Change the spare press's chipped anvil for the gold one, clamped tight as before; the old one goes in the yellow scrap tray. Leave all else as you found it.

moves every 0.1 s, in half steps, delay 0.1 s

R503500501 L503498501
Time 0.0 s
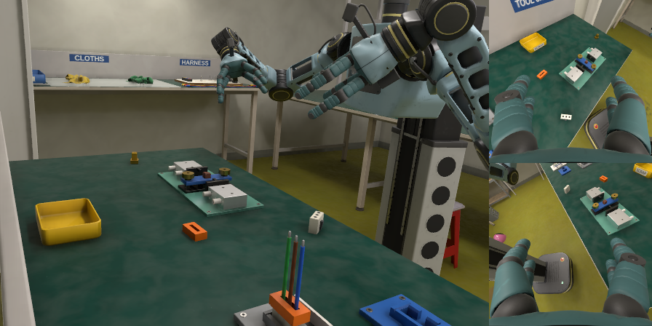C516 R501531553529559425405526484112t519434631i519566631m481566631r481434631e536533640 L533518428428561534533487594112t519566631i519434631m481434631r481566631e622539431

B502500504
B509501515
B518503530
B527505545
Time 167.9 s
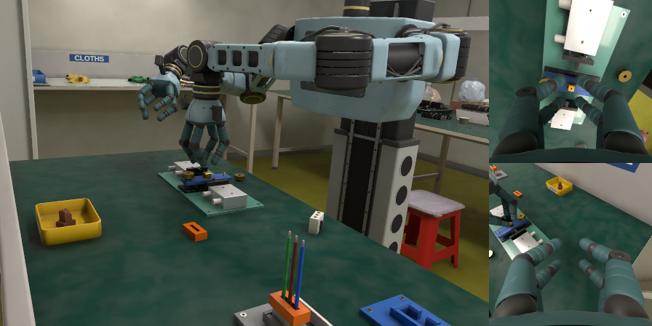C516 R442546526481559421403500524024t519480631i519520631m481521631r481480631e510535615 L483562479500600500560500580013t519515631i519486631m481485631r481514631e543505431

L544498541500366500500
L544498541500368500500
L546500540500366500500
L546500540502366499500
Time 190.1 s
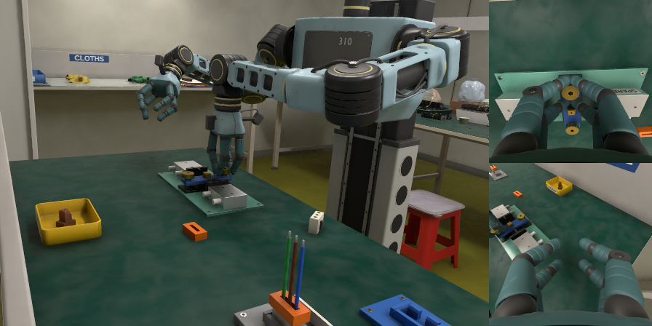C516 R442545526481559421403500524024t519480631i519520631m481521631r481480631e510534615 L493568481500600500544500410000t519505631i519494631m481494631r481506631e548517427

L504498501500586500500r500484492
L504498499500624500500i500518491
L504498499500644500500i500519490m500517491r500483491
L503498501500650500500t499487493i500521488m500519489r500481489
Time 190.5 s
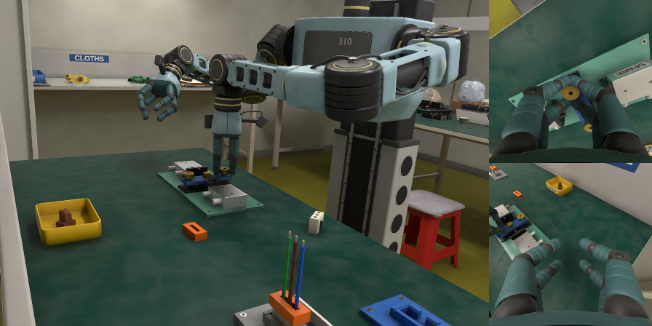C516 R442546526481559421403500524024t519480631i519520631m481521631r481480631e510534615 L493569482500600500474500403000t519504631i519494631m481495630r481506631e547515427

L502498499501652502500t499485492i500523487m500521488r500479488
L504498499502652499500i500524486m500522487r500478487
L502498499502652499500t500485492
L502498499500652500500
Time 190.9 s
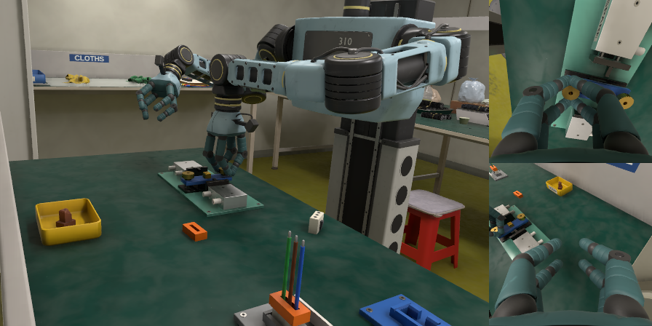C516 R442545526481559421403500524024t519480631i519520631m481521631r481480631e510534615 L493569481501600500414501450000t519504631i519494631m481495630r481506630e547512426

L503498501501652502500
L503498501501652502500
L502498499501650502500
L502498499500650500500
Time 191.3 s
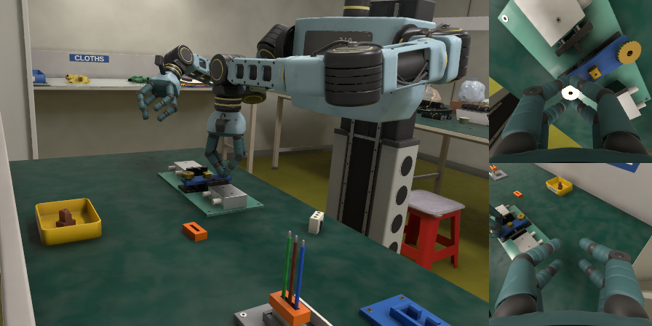C516 R442545526481559421403500524024t519480631i519520631m481521631r481480631e510534615 L493569481500600500407500536000t519504630i519494631m481495630r481506630e546509426

L502498499500652500500
L503498501500652500500
L503498501500652500500
L503498501502652499500
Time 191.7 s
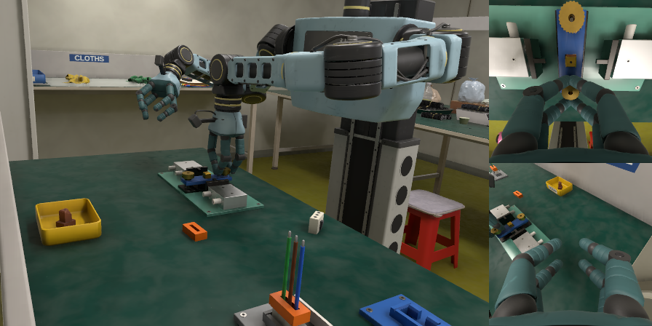C516 R442545526481559421403500524024t519480631i519520631m481521631r481480631e510534615 L493569481500600500469500595000t519504630i519494631m481495630r481506630e546507426

L502498499502652499500
L502498499502652499500
L503498501501652502500
L503498501500652500500
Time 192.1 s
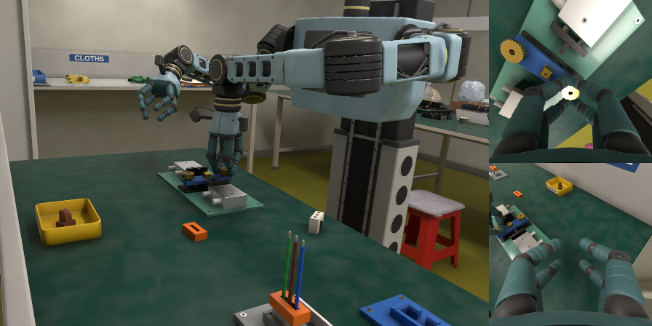C516 R442545526481559421403500524024t519480631i519520631m481521631r481480631e510534615 L493569481500600500564500577000t519504630i519494631m481495630r481506630e546506426

L503498501500652500500
L503498501500652500500
L503498501502652499500
L503498501502652499500
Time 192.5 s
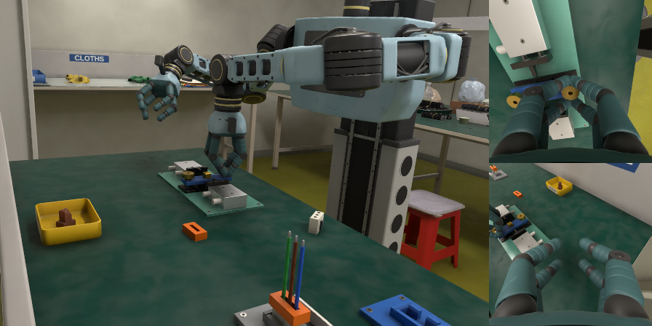C516 R442545526481559421403500524024t519480631i519520631m481521631r481480631e510534615 L493569481500600500600500509000t519504630i519494631m481495630r481506630e546504426

L503498501500652500500
L503498501500624500500
L504498501500578500500
hold
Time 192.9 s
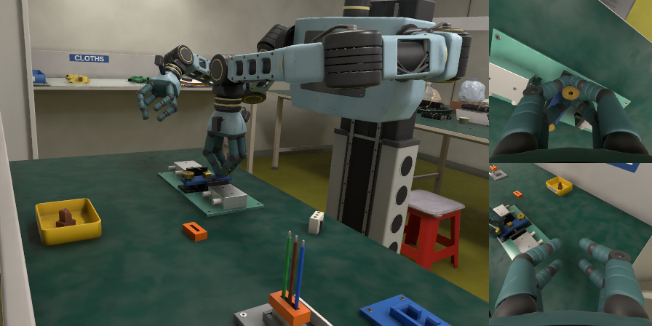C516 R442545526481559421403500524024t519480631i519520631m481521631r481480631e510534615 L493569482500600500579500439000t519504630i519494631m481495630r481506631e546503426

hold
hold
hold
L503496501500486500500
L503498501500468500500t499490494i500518490m500515491r500484491
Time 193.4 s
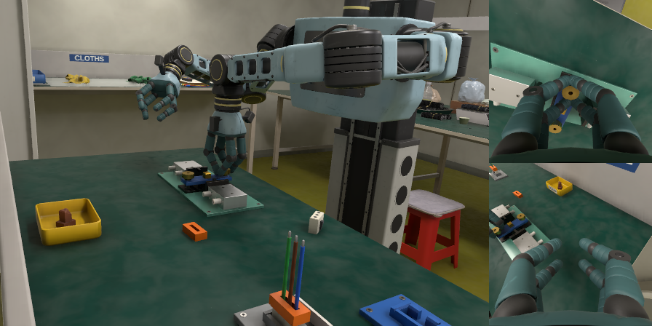C516 R442545526481559421403500524024t519480631i519520631m481521631r481480631e510534615 L493569482500600500577500436000t519504630i519494631m481495630r481506631e546503426

L504498501500430500500t499500499i500505497m500503498r500496498
L504498499500392500500t500507500i500495499m500494500r500505500
L504498499500364500500t500509502i500492501m500494501r500506501
L504498499500352500500t500508502i500490502r500506501
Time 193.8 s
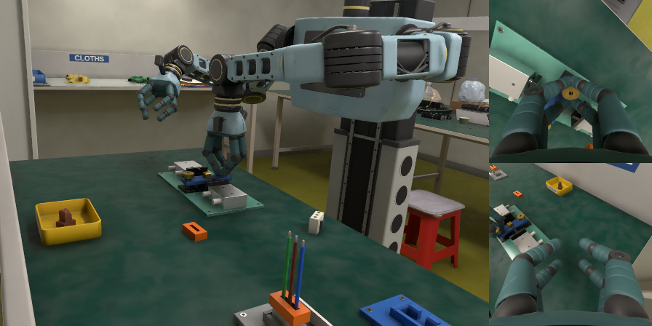C516 R442546526481559421403500524024t519480631i519520631m481521631r481480631e510534615 L493569482500600500597500475000t519508630i519494630m481492630r481507630e546504426

L502498499498348501500t500503501r500505501
L502498499498348501500i500498501r500502500e502514499
L502498499498348501500m500499500
L502498499501350502500i500501500
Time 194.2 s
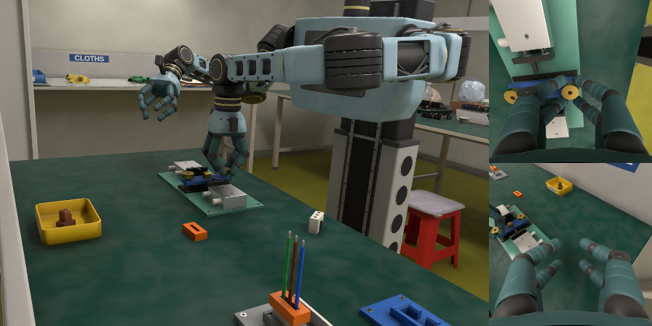C516 R442546526481559421403500524024t519480631i519520631m481521631r481480631e510535615 L493568482501600500581500559009t519512632i519487631m481489631r481512631e546506426

L503500501501350502500
L503500501500350500500
L503500501500348500500
L502498499498348501500
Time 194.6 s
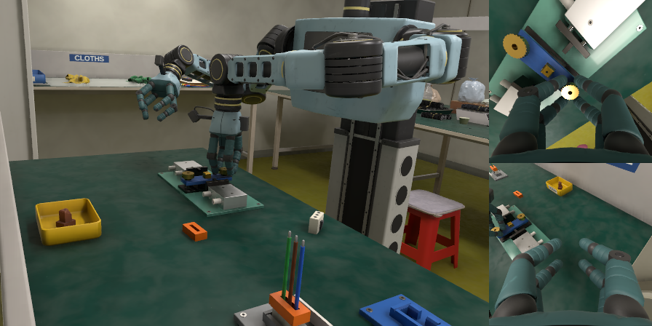C516 R442545526481559421403500524024t519480631i519520631m481521631r481480631e510535615 L493568482500600500505500600009t519512632i519488631m481488631r481512631e546507426

L504498499498348501500
L504498499500350500500
L504500499500350500500
L503500501500348500500
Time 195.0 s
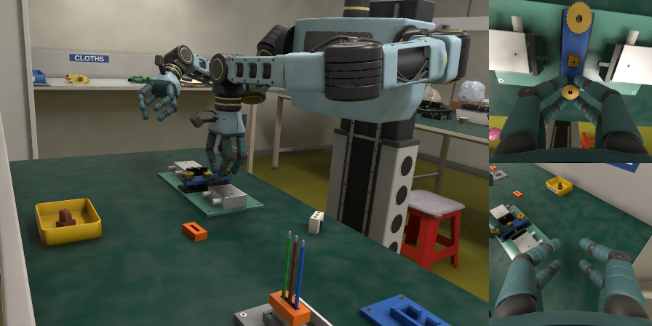C516 R442545526481559421403500524024t519480631i519520631m481521631r481480631e510535615 L494568481500600500419500558008t519512632i519488631m481488631r481512631e546509426

L503500501500348500500
L503498501500348500500
L502498499500350500500
L502500499500350500500
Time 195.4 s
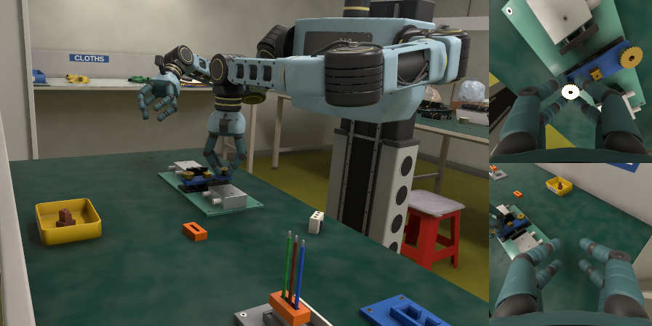C516 R442545526481559421403500524024t519480631i519520631m481521631r481480631e510535615 L493568482500600500401500484008t519512632i519488631m481488631r481512631e547511426

L502500499500350500500
L502500499500348500500e502524506
L504498499499348498500
L502498499499348498500
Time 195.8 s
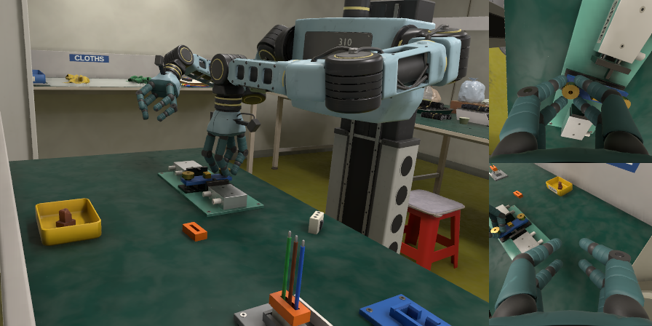C516 R442545526481559421403500524024t519480631i519520631m481521631r481480631e510535615 L493568482500600500451500413008t519512632i519488631m481488631r481512631e547514426

L503500501500350500500
L503500501498358501500
L504500501500398500500
L504498499500446500500
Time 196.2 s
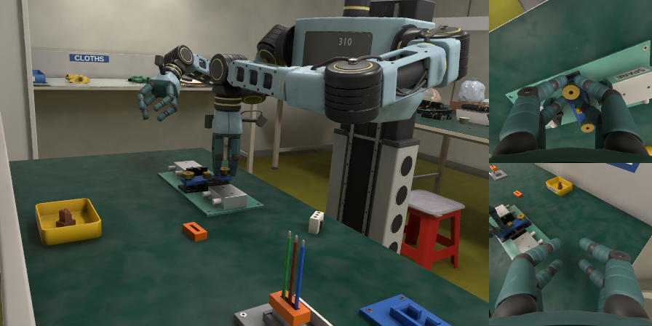C516 R442545526481559421403500524024t519480631i519520631m481521631r481480631e510535615 L493568482500600500540500408008t519512632i519488631m481488631r481512631e547517427

hold
hold
hold
hold
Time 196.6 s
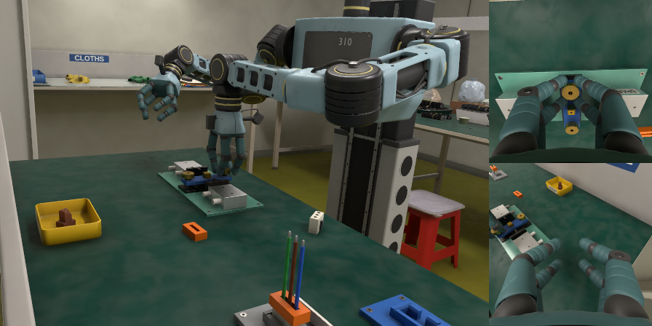C516 R442545526481559421403500524024t519480631i519520631m481521631r481480631e510535615 L493568482500600500547500412008t519512632i519488631m481488631r481512631e548517427

Lt500494500i500506500m500505500r500495500
hold
Lt500494500i500506500m500505500r500495500
Lt500496500i500505500m500505500r500495500
L502500499500504500500t500496498i500505498m500505498r500496498
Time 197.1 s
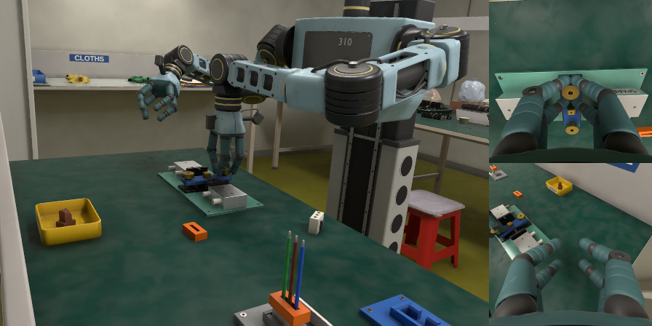C516 R442545526481559421403500524024t519480631i519520631m481521631r481480631e510535615 L493568481500600500547500412000t519507632i519493632m481492632r481508632e548517427

L502500499500514500500t500492496i500511494m500511494r500490495
L502500499500544500500t500489493i500517490m500517490r500484491
L502498499500586500500t500487494i500518491m500518491r500483492
L502498499500624500500i500518491
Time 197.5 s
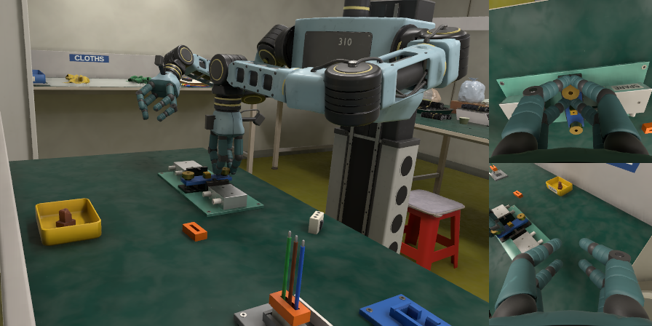C516 R442545526481559421403500524024t519480631i519520631m481521631r481480631e510535615 L493569482500600500526500403000t519505630i519494631m481495630r481506630e547517427

L502498499501644502500i500519490m500517491r500483491
L502498499501650502500t500487493i500522488m500519489r500480489
L502498499500650500500t500485492i500524486m500521487r500478487
L502498499500652500500i500525486m500522487r500477487
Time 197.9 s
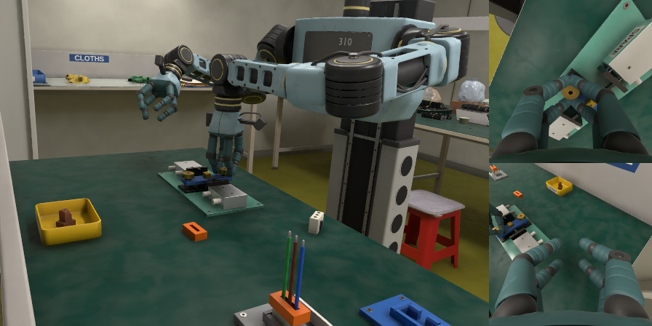C516 R442545526481559421403500524024t519480631i519520631m481521631r481480631e510535615 L493569481500600500435500424000t519503630i519495631m481497630r481504630e547513426

L503498501500652500500r500480488
L502498499500652500500i500523486
L502498499500652500500
L502498499500652500500
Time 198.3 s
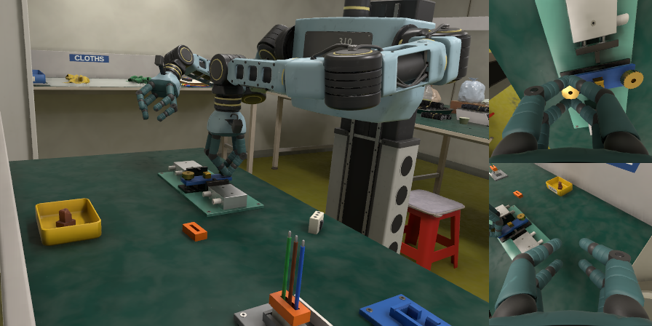C516 R442545526481559421403500524024t519480631i519520631m481521631r481480631e510535615 L493568482500600500400500503000t520502630i519494631m481497630r481504630e546510426

L502498499502652499500
L504498499502652499500i500525485
L502498499503652501500
L502498499501652502500t499487493
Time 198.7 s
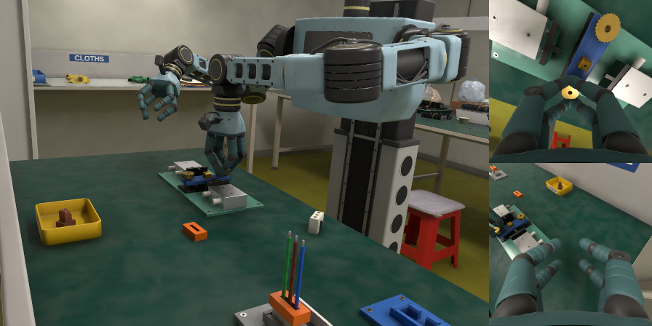C516 R442545526481559421403500524024t519480631i519520631m481521631r481480631e510535615 L493568482501600500431500573000t520502630i519494632m481497630r481505630e546508426

L502498499501652502500
L502498499500652500500
L502498499500652500500
L502498499500650500500
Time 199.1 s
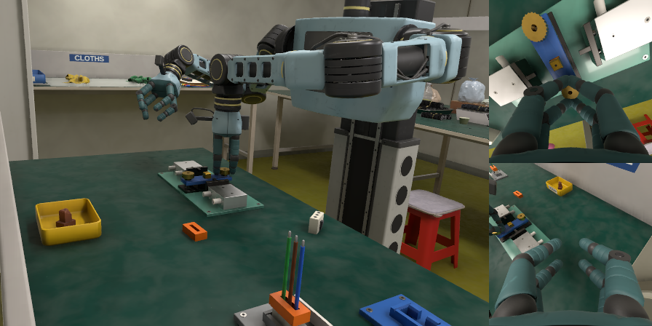C516 R442545526481559421403500524024t519480631i519520631m481521631r481480631e510535615 L493568482500600500525500597000t519501629i519494632m481498630r481505630e546506426

L502498499502650499500
L502498499502652499500r500478487
L502498499502652499500
L502498499500652500500
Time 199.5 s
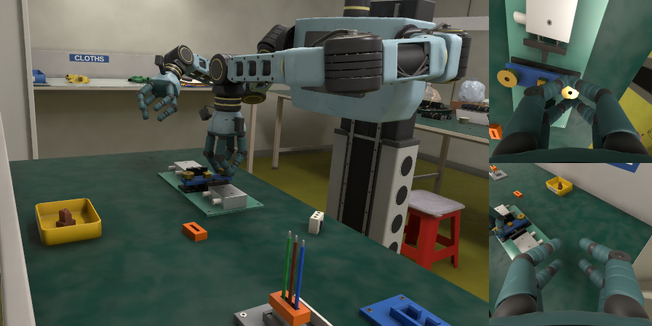C516 R442545526481559421403500524024t519480631i519520631m481521631r481480631e510535615 L493568481500600500586500551000t519501629i519494632m481498629r481505631e546505426

L502498499500652500500
L502498499500652500500
L502498499500652500500
L503498501500626500500
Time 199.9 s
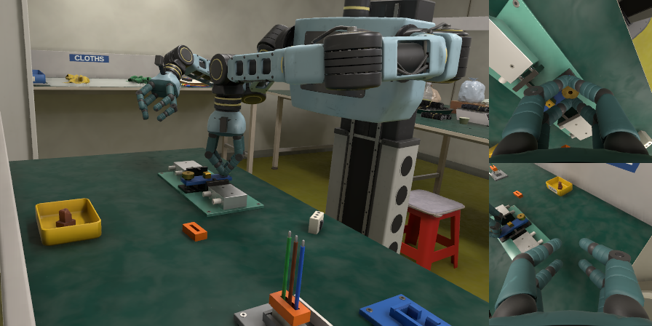C516 R442545526481559421403500524024t519480631i519520631m481521631r481480631e510535615 L493568481500600500594500465000t519501629i519493632m481498629r481506631e546504426

L503498501500578500500
Lt499489494i500525485m500518489r500478487
Lt499491495i500522487m500515491r500481489
Lt499493497i500519490m500512494r500484491
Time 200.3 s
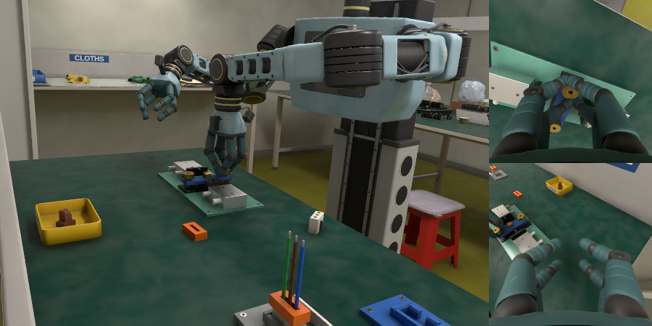C516 R442545526481559421403500524024t519480631i519520631m481521631r481480631e510535615 L493568481500600499577500436000t519501629i519492633m481499629r481507631e545503426

Li500520489r500483491
L502498499500498500500i500521489m500512494r500483491
L502498499500488500500t500497498i500516492m500507496r500488494
L502500499500472500500t500505500i500505496m500497500r500498498
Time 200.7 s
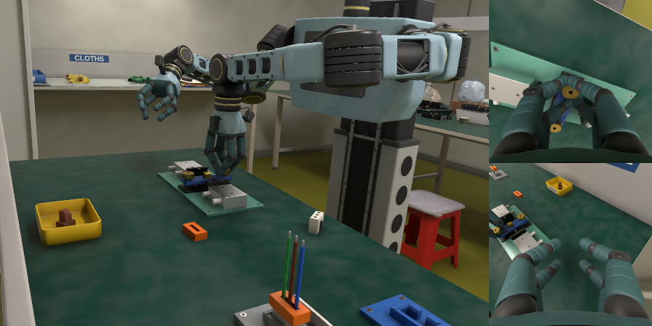C516 R442545526481559421403500524024t519480631i519520631m481521631r481480631e510535615 L493568481500600499578499437000t519501629i519491633m481499629r481506631e545503426

L502500499501432502500t500510502i500498498m500490502r500505500
L503498501501392502500t499509502i500497499m500490502
L504498501500364500500t499507502m500490502r500507501
L504498499500354500500m500495501r500505501
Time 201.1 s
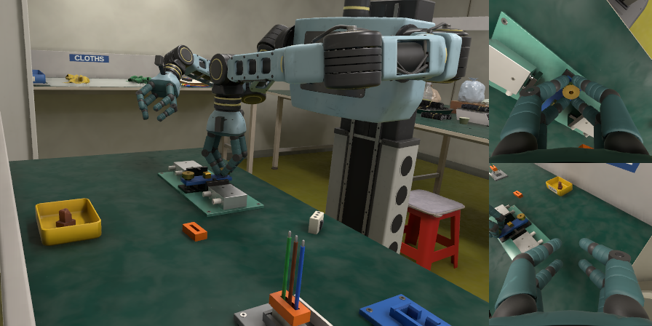C516 R442545526481559421403500524024t519480631i519520631m481521631r481480631e510535615 L493568482500600500599500485005t518511631i519489631m481489631r481511631e546504426

L502500499500352500500m500499500r500502500
L502500499500350500500
L502500499500350500500
L504498499498350501500
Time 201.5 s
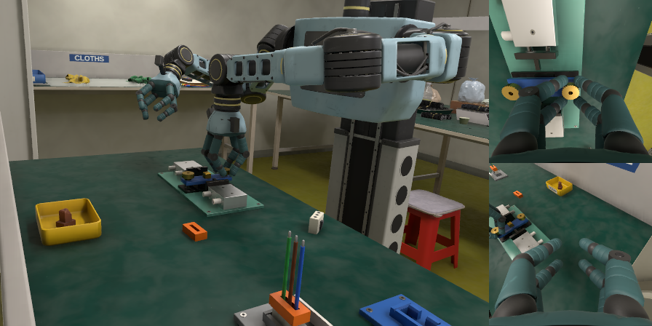C516 R442545526481559421403500524024t519480631i519520631m481521631r481480631e510535615 L493568482501600500567499575007t518512631i519489631m481488631r481513631e546505426

L504498499498350501500
L504498501498350501500
L503500501500350500500e501516502
L503500501500350500500
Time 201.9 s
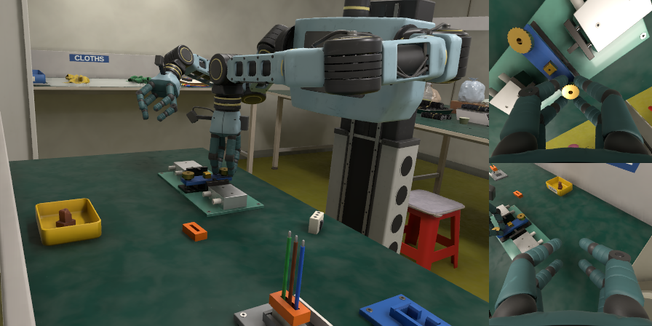C516 R442545526481559421403500524024t519480631i519520631m481521631r481480631e510535615 L493568482501600500496500600007t518512631i519489631m481488631r481513631e546506426

L502500499500350500500
L502498499498350501500
L502498499498350501500
L503498501498350501500
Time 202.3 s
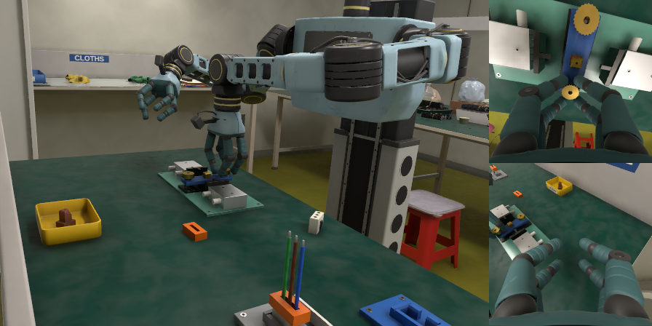C516 R442545526481559421403500524024t519480631i519520631m481521631r481480631e510535615 L493568482500600500414500551007t518512631i519489631m481488631r481513631e546509426

L503498501498350501500
L502500499500350500500
L504500499500352500500
L504500499500352500500
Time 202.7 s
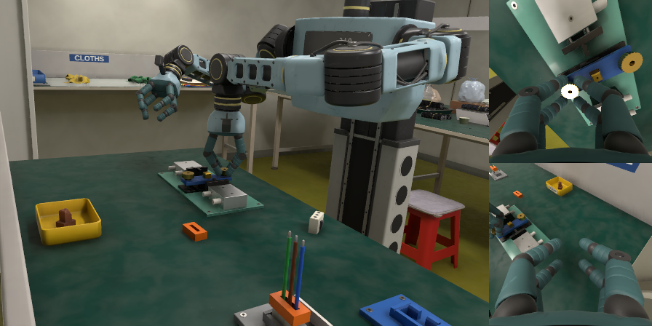C516 R442545526481559421403500524024t519480631i519520631m481521631r481480631e510535615 L493568481500600500406500466007t518512631i519489631m481488631r481513631e547510426

L502498499500350500500
L502498499498350501500
L502500499500350500500e500522506
L504500501500358500500
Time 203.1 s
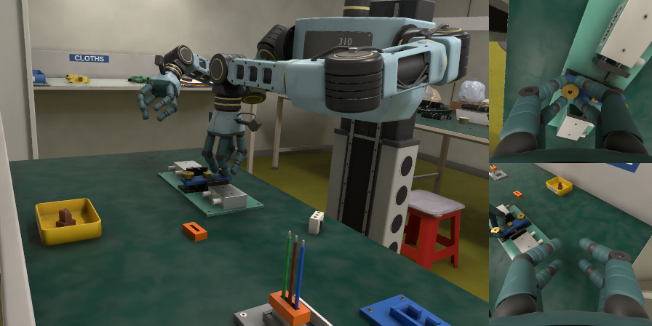C516 R442545526481559421403500524024t519480631i519520631m481521631r481480631e510535615 L493568481500600500457500410007t518512631i519489631m481488631r481513631e547513426

L503498501500398500500
hold
hold
L502500499
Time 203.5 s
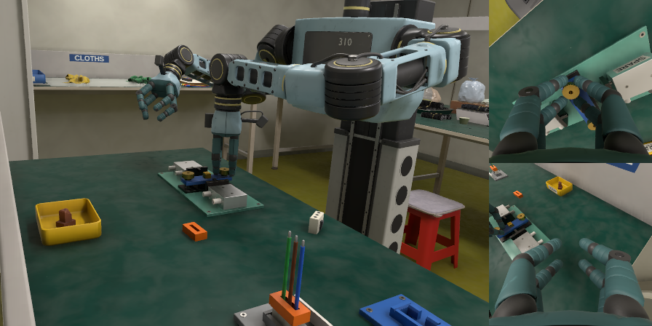C516 R442545526481559421403500524024t519480631i519520631m481521631r481480631e510535615 L493568482500600500500500400007t518512631i519489631m481488631r481513631e547515427

hold
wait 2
Lt500494500i500506500m500506500r500495500
hold
Lt500494500i500506500m500506500r500495500
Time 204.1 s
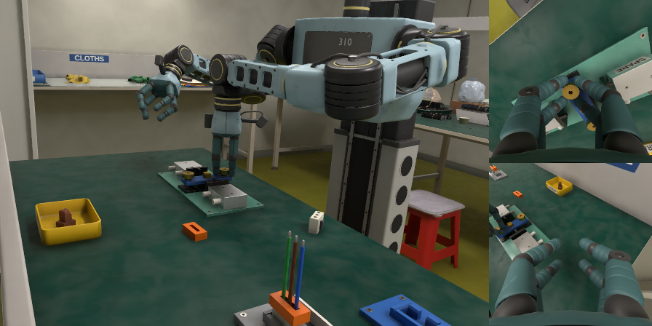C516 R442545526481559421403500524024t519480631i519520631m481521631r481480631e510535615 L493568481500600500500500400000t518509632i519492632m481491631r481510631e547515427

Lt500496500m500504500r500495500
Lt500495498i500507497m500506498r500494498
Lt500488494i500517492m500516492r500485493
Lt500485492i500521489m500520489r500481490
Lt500482490i500526484m500525485r500476486
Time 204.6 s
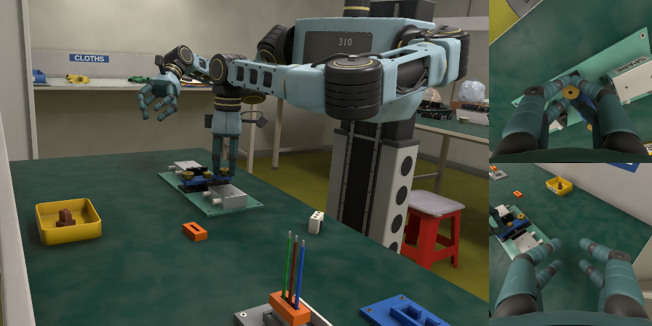C516 R442545526481559421403500524024t519480631i519520631m481521631r481480631e510535615 L493568481500600500500500400000t519504631i519497631m481495631r481506631e547515427

Lt500485492i500522486m500522487r500479487
L502498499500508500500t500490495i500516491m500515492r500486492
L502498499500526500500
L502498499500566500500i500517491
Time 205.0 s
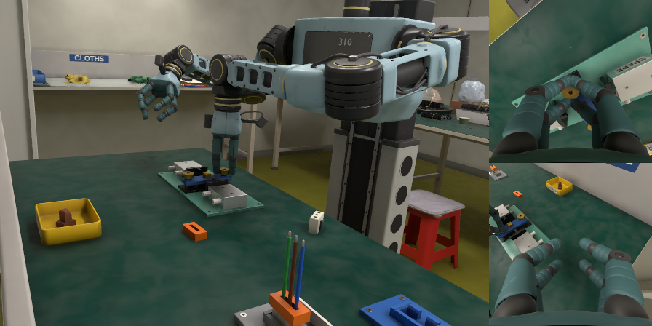C516 R442545526481559421403500524024t519480631i519520631m481521631r481480631e510535615 L493568481500600500497500400000t519503630i519496631m481497630r481504630e547515427

L502498499501606502500
L502498499501634502500
L502498499500646500500t499489494i500520488m500517490r500482490
L502498499500650500500t499487493i500523487m500519489r500481489
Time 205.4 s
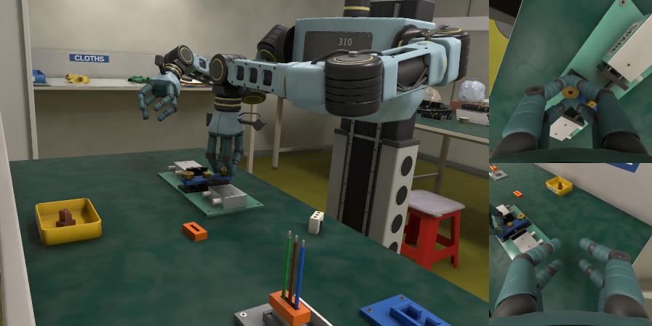C516 R442545526481559421403500524024t519480631i519520631m481521631r481480631e510535615 L493568481500600500441500420000t519503630i519495632m481497630r481505630e547512426

L502498499500650500500t499486492i500525485m500521487r500478487
L502498499500650500500
L502498499501650502500
L504498501503650501500t500487493i500525485r500479488
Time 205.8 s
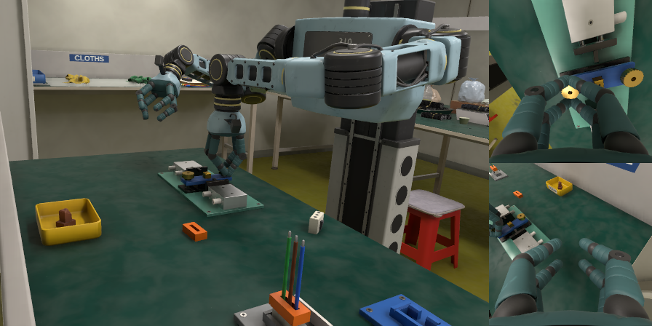C516 R442545526481559421403500524024t519480631i519520631m481521631r481480631e510535615 L493568481500600500400500495000t519502629i519495632m481497630r481504630e546510426

L504498499502652499500i500525484r500479487
L502498499500652500500i500525484
L502498499500650500500t500488494i500524485m500520488r500479488
L502498499501650502500
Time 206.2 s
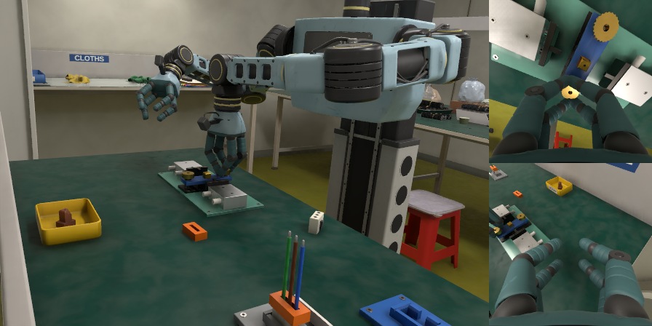C516 R442545526481559421403500524024t519480631i519520631m481521631r481480631e510535615 L493568482501600500433500574000t519501629i519494632m481498630r481505631e546508426

L502498499500650500500
L502498499500650500500i500525485m500519488r500479488
L502498499500650500500
L502498499502650499500t499488494
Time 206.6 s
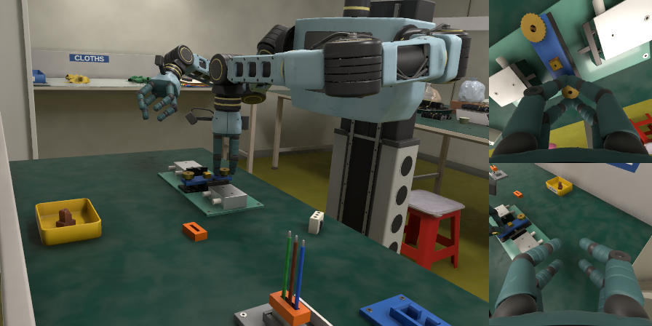C516 R442545526481559421403500524024t519480631i519520631m481521631r481480631e510535615 L493568482500600499515501599000t519502629i519492633m481498630r481506631e546506426

L502498499502652499500t499487493i500528483m500520487r500477486
L502500499502652499500
L502498499500652500500t499489494i500526485m500518489r500478487
L502498499500650500500m500519488r500477486
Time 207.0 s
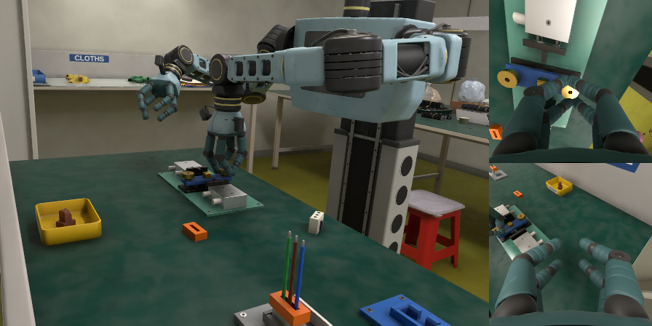C516 R442545526481559421403500524024t519480631i519520631m481521631r481480631e510535615 L493568481500600500591500541000t519501629i519493633m481499629r481506631e546505426

L502498499500650500500t500489494m500518489r500478487
L502498499502650499500t500493497i500521489m500512493r500483491
L504500501502644499500
L504500501500602500500i500523488m500513493r500480490
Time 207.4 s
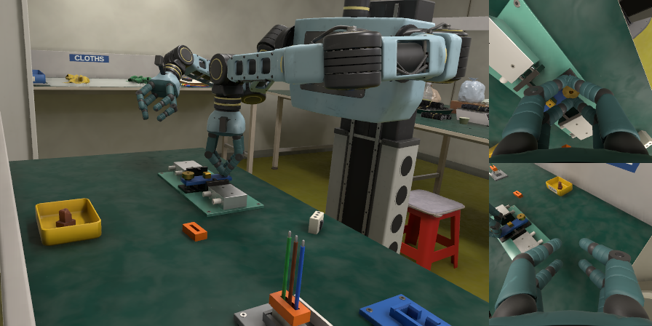C516 R442545526481559421403500524024t519480631i519520631m481521631r481480631e510535615 L493568481500600500590500456000t520500629i519491633m481501628r481508632e546504426

L504500501500554500500
Li500524487
Li500523488m500510495r500480490
L502500499500502500500t499494497i500522489m500509495r500481490
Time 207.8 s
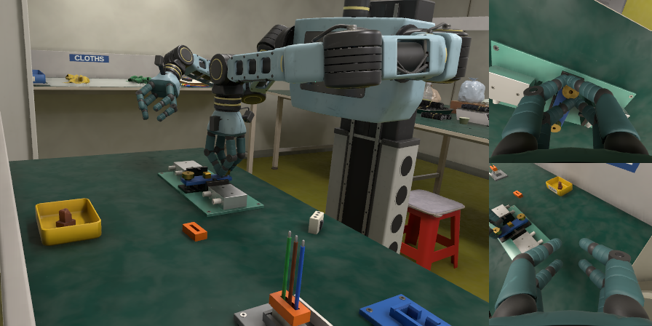C516 R442545526481559421403500524024t519480631i519520631m481521631r481480631e510535615 L493568481500600500577500436000t520500629i519491634m481501628r481510633e546503426

Lt499495497i500521489
hold
Lt499493497i500523488m500511494r500478489
Lt499495497i500520489m500508495r500481490
Lt499506501i500507494m500496500r500493495
Lt499518502i500492497m500481502r500507497
Lt499522502i500486498m500476503r500512498
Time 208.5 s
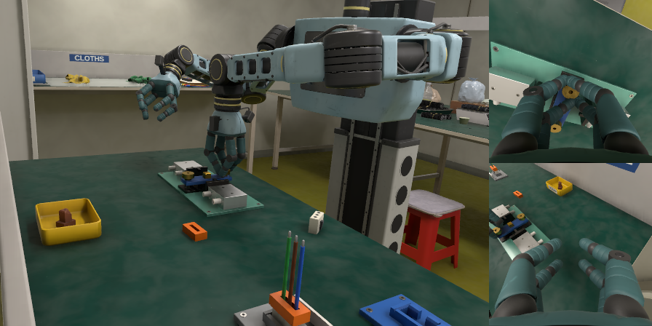C516 R442545526481559421403500524024t519480631i519520631m481521631r481480631e510535615 L493569481500600500577500436000t519506629i519490631m481498628r481511631e546504426

L503498501t500518502i500486500r500512500
hold
Lt500503500
Li500499500
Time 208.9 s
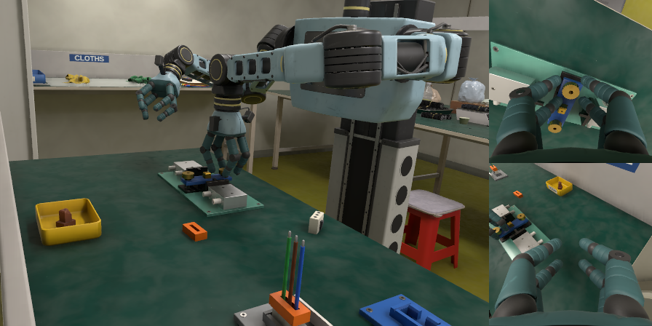C516 R442545526481559421403500524024t519480631i519520631m481521631r481480631e510535615 L493568482500600500577500436030t519523631i519478631m481478631r481522631e545504426

L504490499t500499500
L504472499
L505450496500486500500
L508428491500462500500
